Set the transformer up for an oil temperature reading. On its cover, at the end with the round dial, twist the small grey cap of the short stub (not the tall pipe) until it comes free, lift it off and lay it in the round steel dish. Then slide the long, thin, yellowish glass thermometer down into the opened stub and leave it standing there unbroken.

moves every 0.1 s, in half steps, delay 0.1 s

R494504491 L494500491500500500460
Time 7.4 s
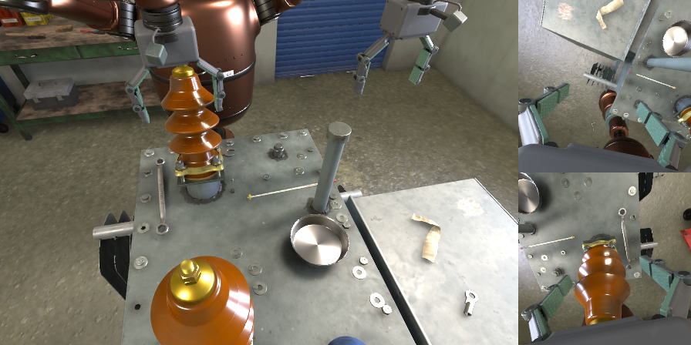C547 R461591376499600500405499470138e382541410 L573587398500600499405499469138e574537485

R497504491 L493502495500506500460
R502498502500500500500 L491504505500518500460
L482510509500540500460
L466518506500562500460
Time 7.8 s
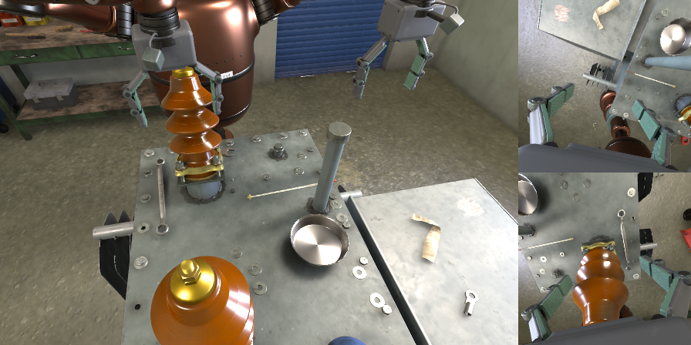C547 R461592374500600500405500470138e382541409 L572588397500600500403500474119e574538486

L451524502500584498460
L445528502500598498460e510512504
L446530509500608500460e510512504
L445530511500610500460e508512501
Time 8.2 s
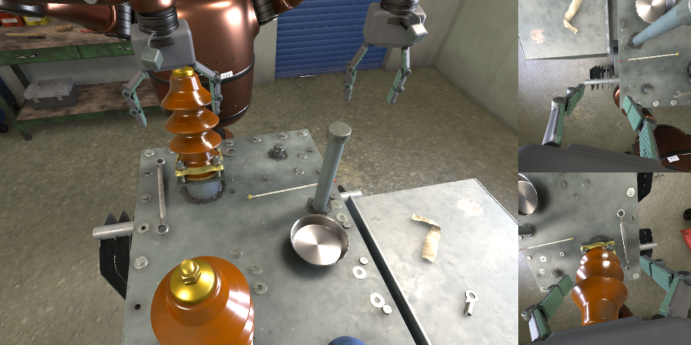C547 R460592374500600500405500470138e382541409 L564592398501600500402501521083e576540486

L443530510500612502467e510516500
L440532506500612500500e509518495
L440534506500612500500e509520494
L440532508500612500500e506520491
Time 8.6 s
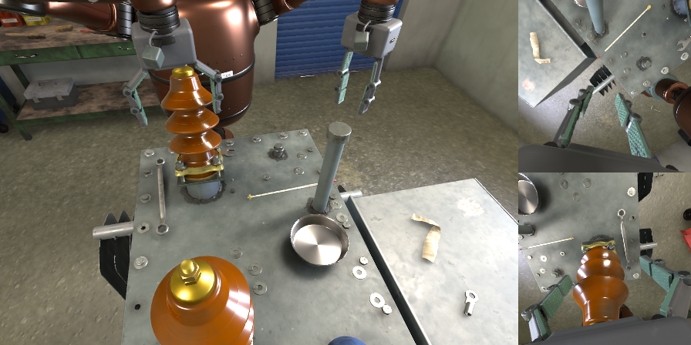C547 R460591374500600500405500470138e382541410 L555597399500600500434501575047e577542486

L441532510500612500500e506522489
L441530510500614500500e504522487
L440530508500614500500e502518486
L440532506500614500500
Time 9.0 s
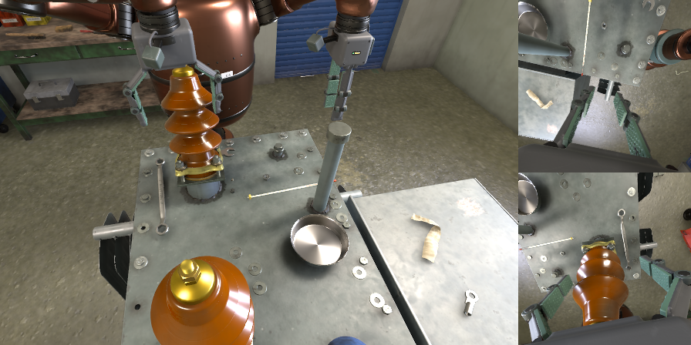C547 R460591374500600500405500470138e382541410 L546602401501600499492501600045e578545484

L442532506500612500500
L442532508500612500500
L442532508502612500500e500524480
L442532508502612500500e496522477
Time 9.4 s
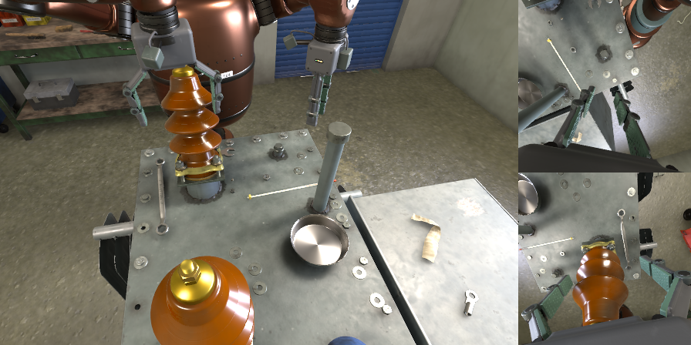C547 R460591374500600500405500470138e382541410 L536608402500600499553501585045e578549481

L442532508500612500500e496522477
L442532508500612500500e496526477
L442534508500612502500e494526475
L442536508500612502500e493528472
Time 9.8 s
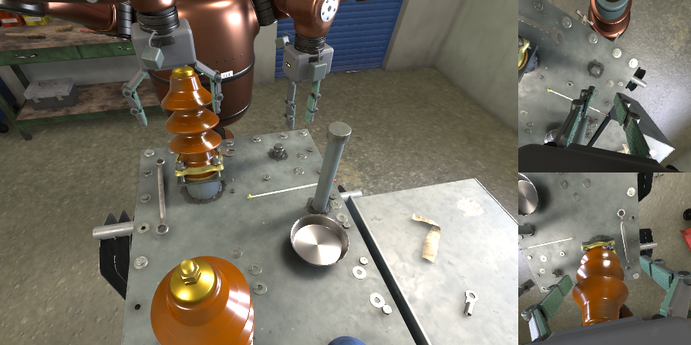C547 R460592374500600500405500470138e382541409 L526613403500600499593500536045e578553478

L444544508500608502500e493530472
L446552507500602500500
L458556507500582500500
L473554503500556500500
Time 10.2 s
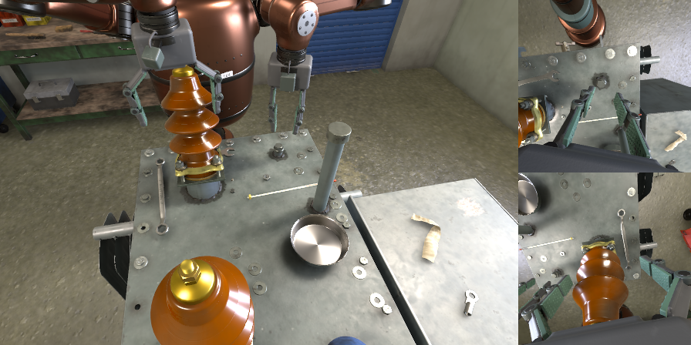C547 R460592374500600500405500470138e382541410 L517621405500600500597500476045e576558473

L485540503
L494524501500512500500
hold
hold
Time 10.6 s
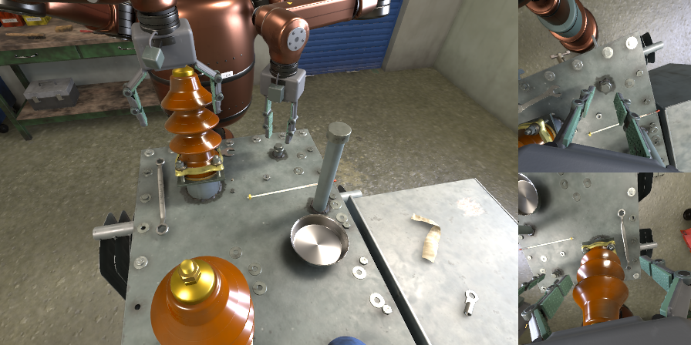C547 R460591374500600500405500470138e382541409 L515627405500600500591500459045e576563470

hold
hold
L503512505
L505526507
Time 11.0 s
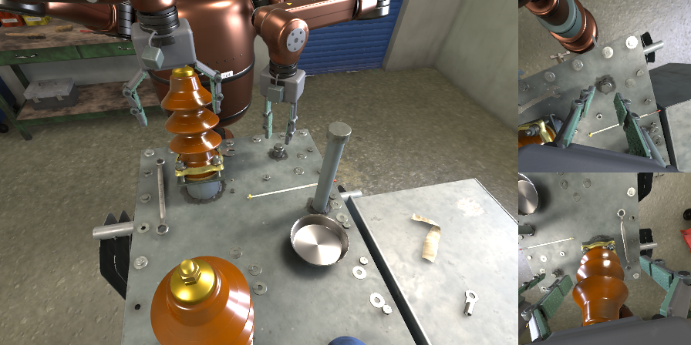C547 R460591374500600500405500470138e382541409 L514627405500600500591500458045e576563470

L505548507
L503558507
L501558504e506524499
L500546502e504518499
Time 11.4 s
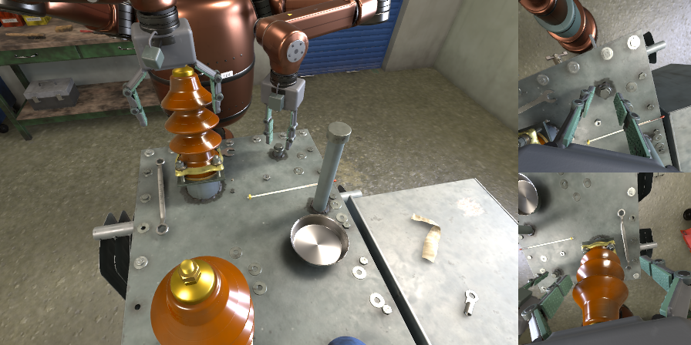C547 R460591374500600500405500470138e382541409 L515635406500600500591500459045e577566471

L500526502e502506500
hold
hold
L500500500500500500460
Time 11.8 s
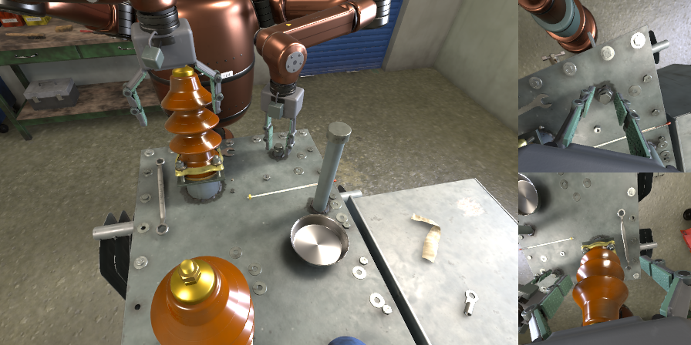C547 R460591374500600500405500470138e382541409 L515639406500600500591500458045e578568470

L500500500500500500460
L500500500500500500460
L500498500500500500460
L500498500500500500465
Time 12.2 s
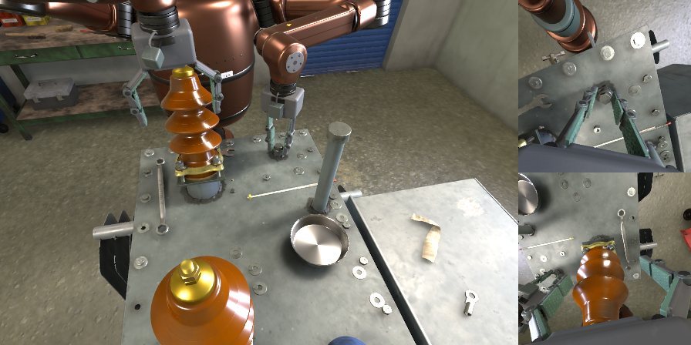C547 R460592374500600500405500470138e382541410 L515639406500600500591500458030e578568470

hold
hold
hold
hold
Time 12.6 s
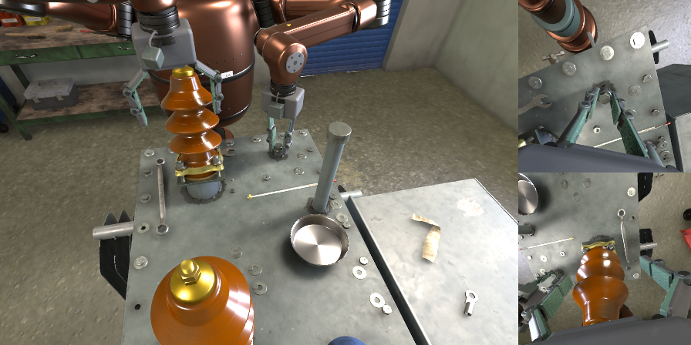C547 R460592374500600500405500470138e382541410 L515639406500600500591500458027e578568470

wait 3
L498496502
hold
hold
L498496502500474500500
L498496502500444500500
L498496502500408500500
L498496502500384500500e499486504
L498496502500370500500
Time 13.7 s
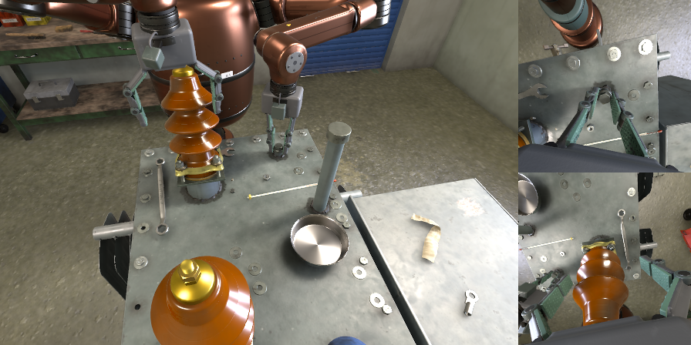C547 R460592374500600500405500470138e382541410 L515639406500600500598500481027e578568470

L498496502500364500500
L498496502500364500500e495476503
L498496502500364500500
L500496502500364500500
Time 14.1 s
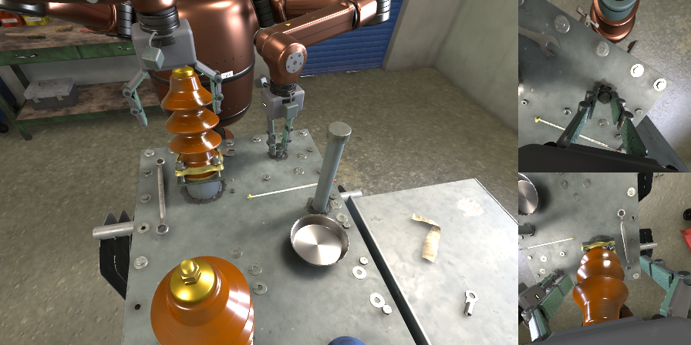C547 R460592374500600500405500470138e382541410 L515639406500600500585500553027e577565471

L500496502500364500500
L500496502500364500500e495480503
L500496502500362500500
L500496502500362500500
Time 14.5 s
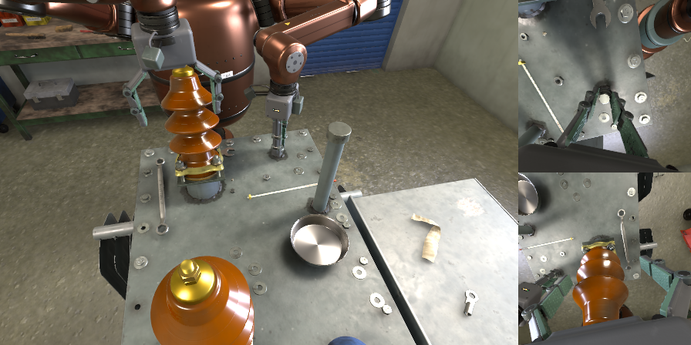C547 R460592374500600500405500470138e382541410 L515639406500600500524500597027e576562471

L500496502500362500500
L500496502500364500500e493476503
L499496504500364500500
L499496504500364500500
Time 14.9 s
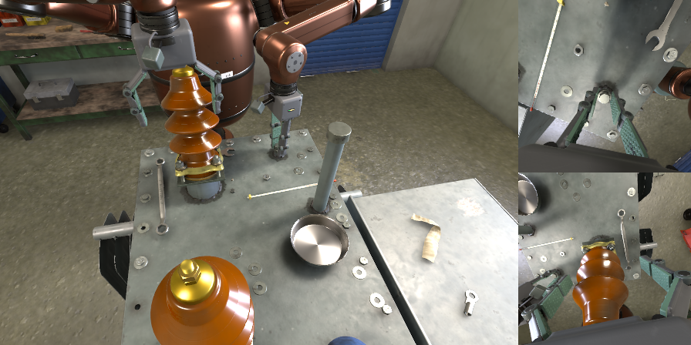C547 R460592374500600500405500470138e382541410 L515639406500600500458500591027e575560471

L499496504500362500500
L499496504500364500500e490478500
L499496504500364500500
L499496504500364500500
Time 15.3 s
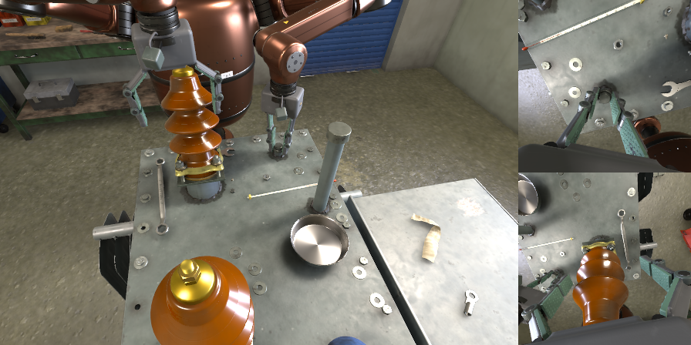C547 R460592374500600500405500470138e382541410 L515639406500600500403500526027e574556471

L497496504500362500500e490478500
L497494504502362500500
L497494504502364500500e486468502
L497494504500364500500
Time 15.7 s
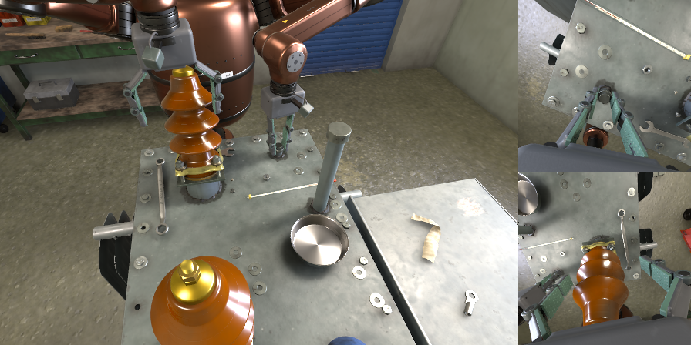C547 R460592374500600500405500470138e382541410 L515639406500600500413500451027e573553472

L497492504500364500500
L497492504500362500500
L497492504500366500500
L497490504500380500500e486474502
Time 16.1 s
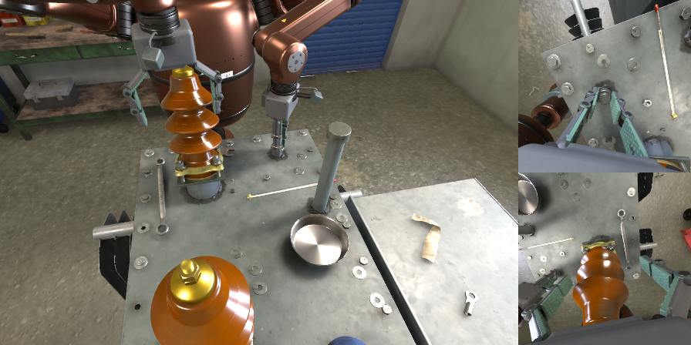C547 R460592374500600500405500470138e382541410 L515639406500600500472500404027e571549472

L497490504500402500500e486474502
L497490504500436500500
hold
hold
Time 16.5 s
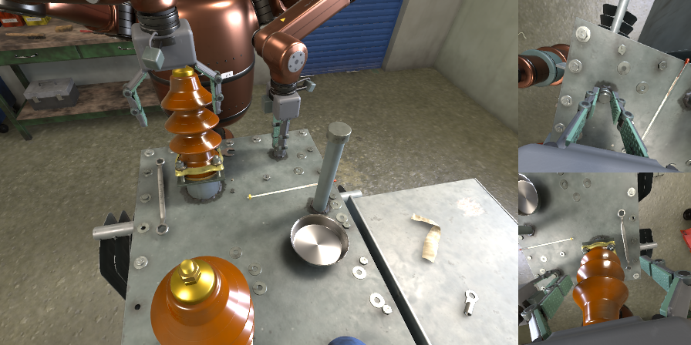C547 R460592374500600500405500470138e382541410 L515639406500600500532500405027e569545472

hold
hold
L498498502500500500500
hold
hold
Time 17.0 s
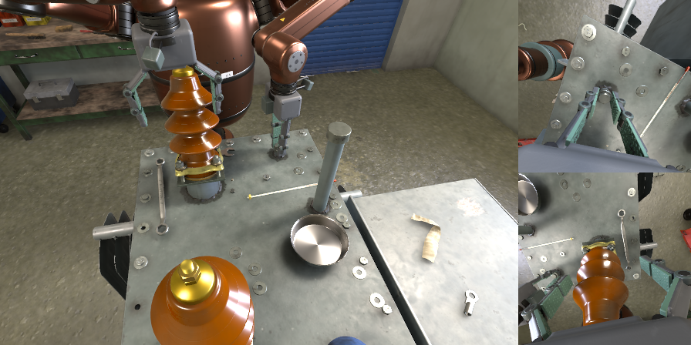C547 R460592374500600500405500470138e382541410 L515639406500600500536500407027e569545472

hold
L500500500500500500500
hold
hold
hold
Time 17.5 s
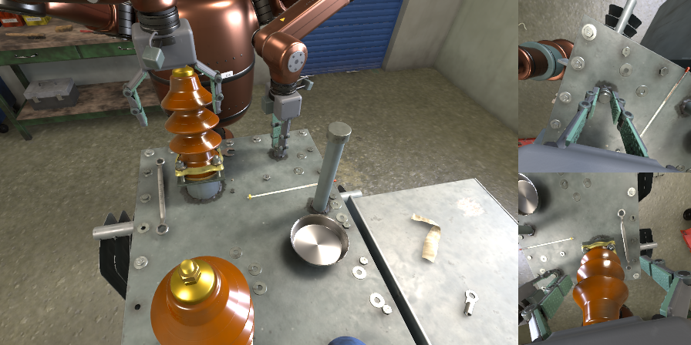C547 R460592374500600500405500470138e382541409 L515639406500600500537500407027e569545472

L500498502500502500512
L498496502500504500500
L498494502500512500500
L498494502500534500500
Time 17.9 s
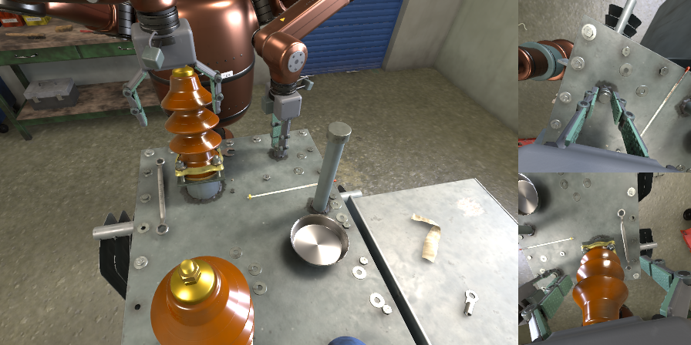C547 R460592374500600500405500470138e382541409 L515639406500600500536500407035e569545472

L500496502500562500500
L500498502500596500500
L500500502500620500500e511520498
L500500502502636500500
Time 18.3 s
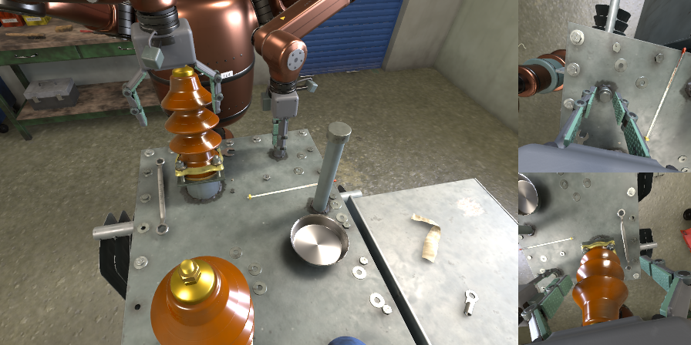C547 R460591374500600500405500470138e382541409 L515638406500600500516500401040e570547472

L500500500500640500500
L500500500500642500500e511524498
L500500500500642500500
L500500502500644500500
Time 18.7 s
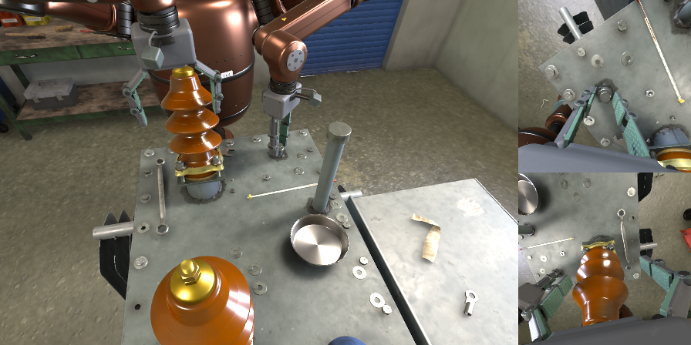C547 R460592374500600500405500470138e382541409 L515638406500600500436500423040e572551472

L500500500500644500500e509522497
L500500500500644500500
L500500500500644500500
L500500502500644500500e507520497
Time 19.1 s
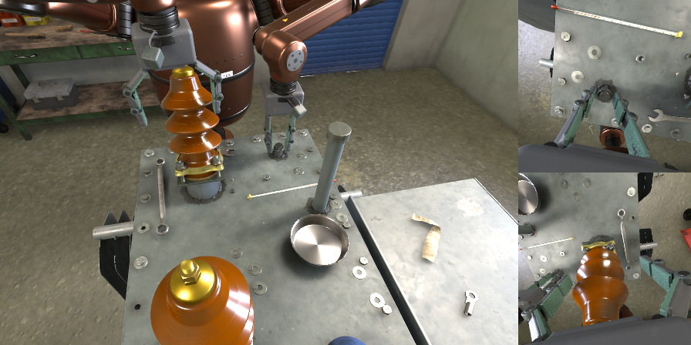C547 R460591374500600500405500470138e382541409 L515638406500600500400500493040e574554472

L500500502500644500500
L500498500500642500500
L500500500500642500500e505518497
L498500500500642500500
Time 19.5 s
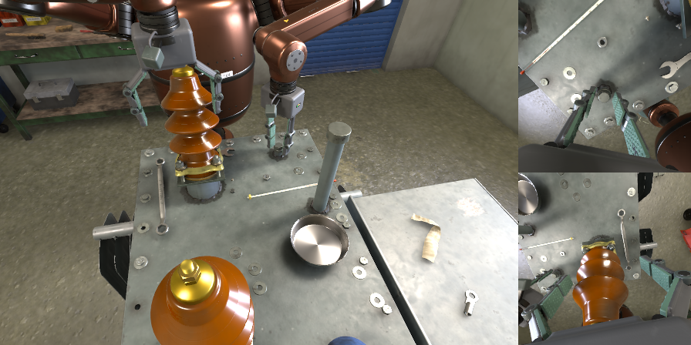C547 R460591374500600500405500470138e382541409 L515638406500600500427500568040e575558471

L500500500500644500500
L500500502500644500500
L500500502498644500500e504516499
L500500502498642500500
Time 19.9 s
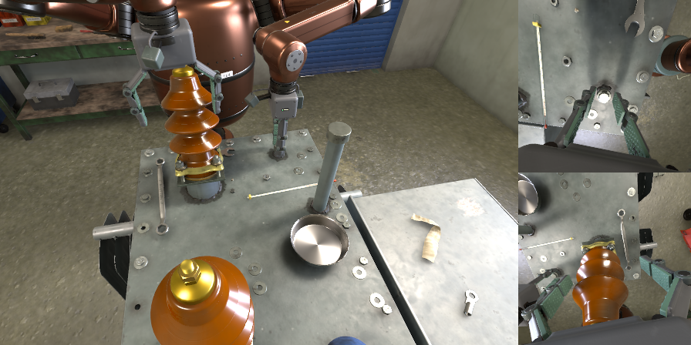C547 R460592374500600500405500470138e382541409 L515638406500600500499500600040e576561471

L500498500498642500500
L500500500500642500500
L500500500500644500500e503518496
L500500500500644500500
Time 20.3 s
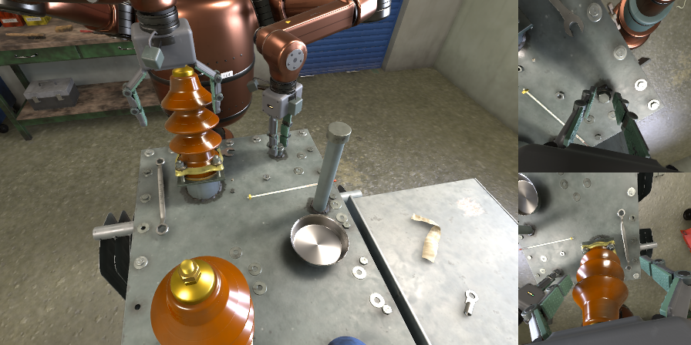C547 R460591374500600500405500470138e382541409 L515638406500600499571501570040e577564471

L500500500500644500500
L498500502500644500500e501514496
L500500502500640500460
L500500500500626500500
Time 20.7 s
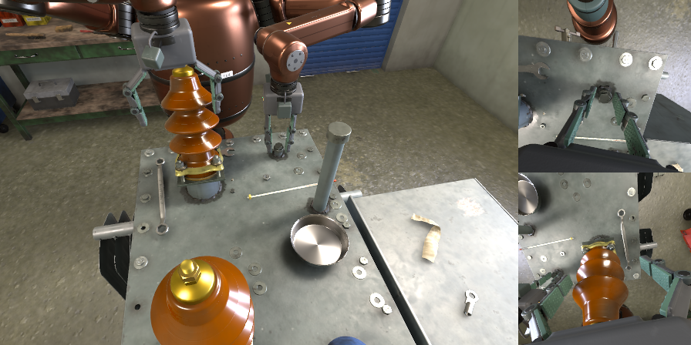C547 R460591374500600500405500470138e382541409 L515639406500600500600500496040e578567471

L500500500500602500500
L500500500500564500500
L498500502500524500500
L498500502500478500500e500492502
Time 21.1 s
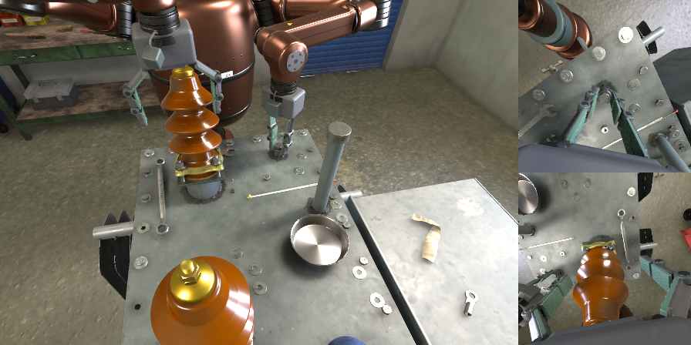C547 R460592374500600500405500470138e382541409 L516639406500600500579500438028e578570470

L498498502500442500500
L498498502500406500500
L498498502500380500500
L498498502500364500500e497480504
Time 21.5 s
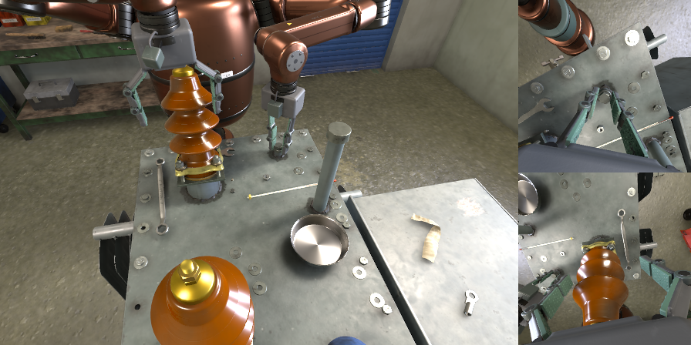C547 R460591374500600500405500470138e382541409 L515639406500600500587500451028e578568470

L498498502500358500500
L498498502500358500500
L498498502500356500500
L500498502500356500500e494478501
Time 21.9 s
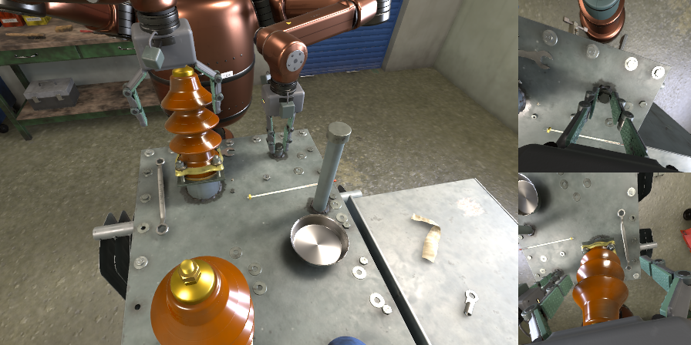C547 R460592374500600500405500470138e382541409 L515639406500600500594500533028e577566471

L500498502500356500500
L500498502500356500500
L500498502500356500500
L500498502500356500500e494480501
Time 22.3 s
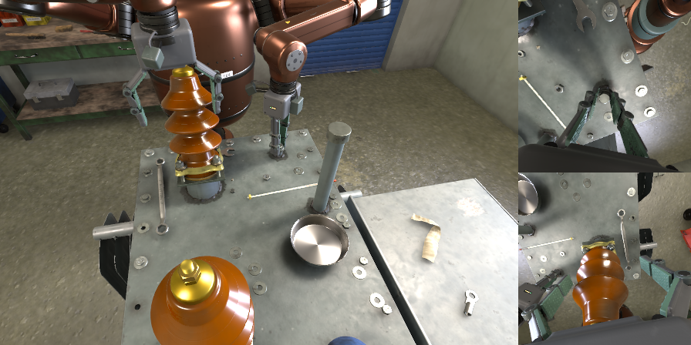C547 R460591374500600500405500470138e382541410 L515639406500600500550500587028e577563471

L500498502500358500500
L500498502500358500500
L500498502500356500500e492478501
L499498504500356500500
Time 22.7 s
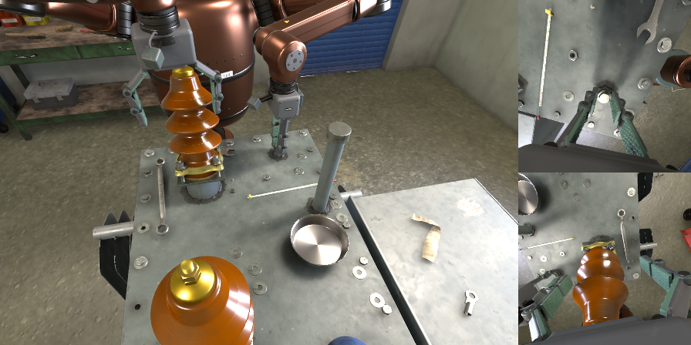C547 R460592374500600500405500470138e382541409 L515638406500600500462500593028e576560471

L499498504500356500500
L499498504500356500500e491476503
L499498504500356500500
L499498504502356500500
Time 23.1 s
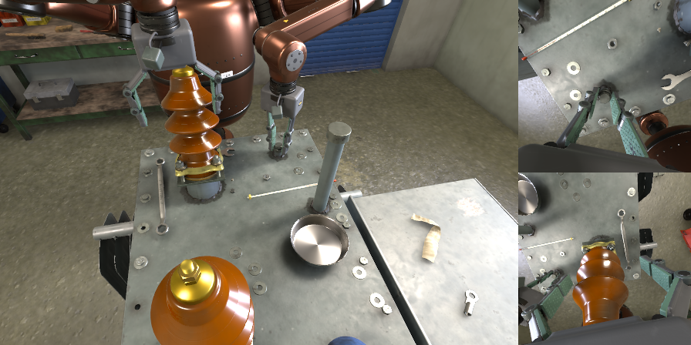C547 R460592374500600500405500470138e382541409 L515638406500600500407500536028e575557471

L499498504502358500500e489474502
L499498504502358500500
L497498504500358500500
L497496504500356500500
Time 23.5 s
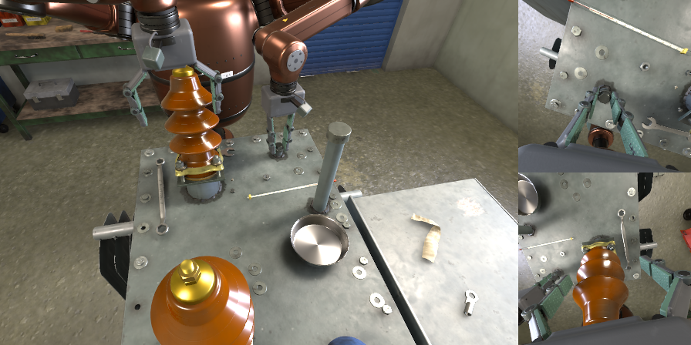C547 R460592374500600500405500470138e382541409 L515638406500600500410500457028e573552472

L497496504500356500500e489474504
L497496504500356500500
L497494504500360500500
L497494504500376500500e487472504
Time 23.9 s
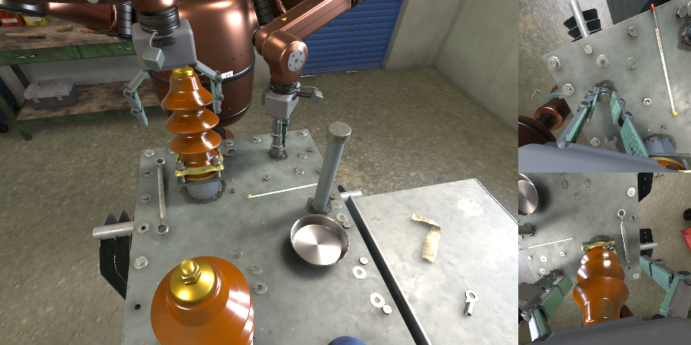C547 R460592374500600500405500470138e382541409 L516638406500600500469500405028e571549472

L497494504500398500500
L497494504500434500500
L497494504500466500500
hold
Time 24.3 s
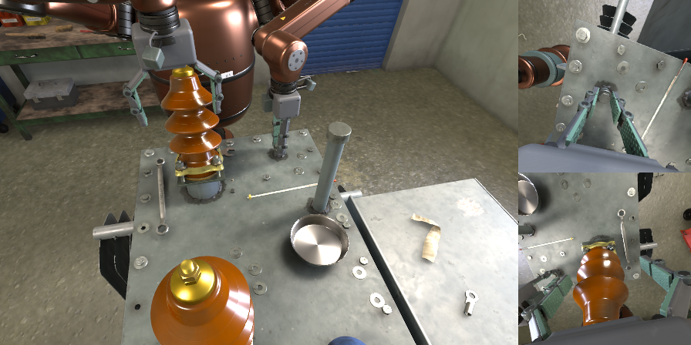C547 R460591374500600500405500470138e382541410 L516638406500600500531500405028e569545472

hold
hold
L500498502500500500500
hold
hold
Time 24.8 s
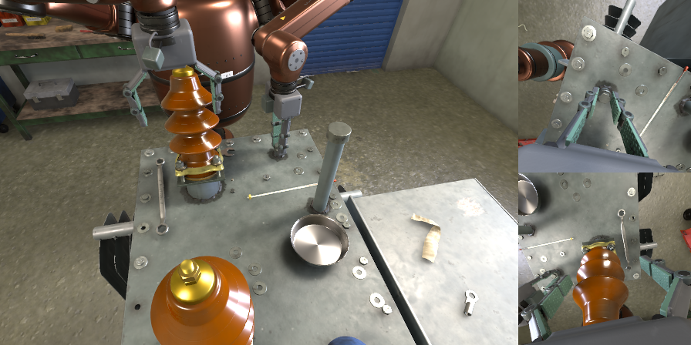C547 R460592374500600500405500470138e382541409 L516638406500600500536500407028e569545472

hold
L500500502500500500500
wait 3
L500498502500502500512
L498498502500504500500
L498496502500512500500
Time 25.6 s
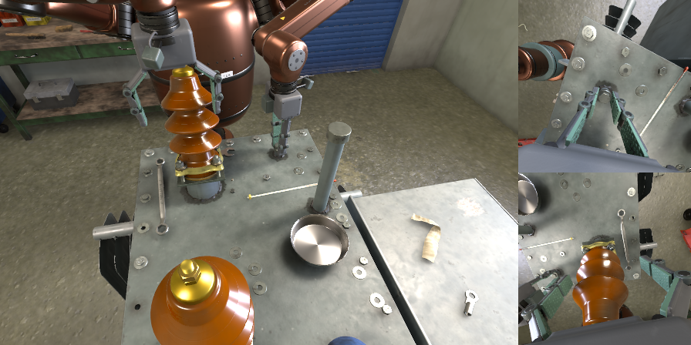C547 R460592374500600500405500470138e382541410 L516638406500600500536500407030e569545472

L498496502500534500500
L498498500500562500500
L500500500500594500500
L500500500500618500500e511520498
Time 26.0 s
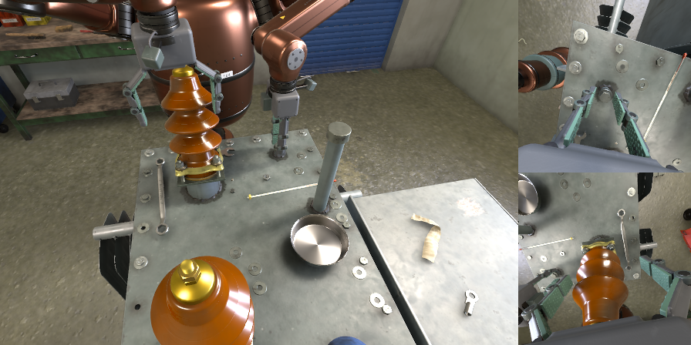C547 R460592374500600500405500470138e382541409 L515638406500600500515500401040e570546472

L500500502500634500500
L500498502500642500500
L500500502500644500500e511524498
L500500500500644500500
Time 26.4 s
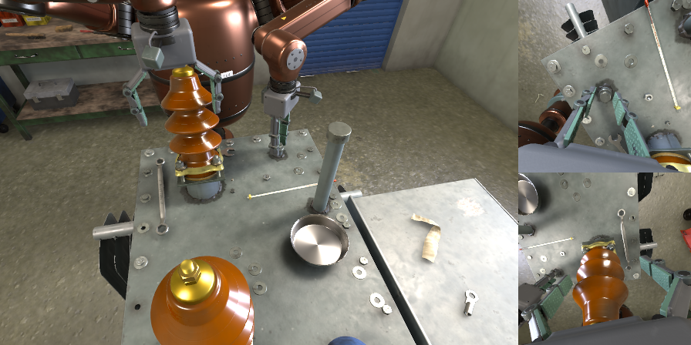C547 R460591374500600500405500470138e382541409 L515638406500600500453500412040e572550472

L500500500502642500500
L500500500500642500500e509522497
L500500500500642500500
L500500502500644500500
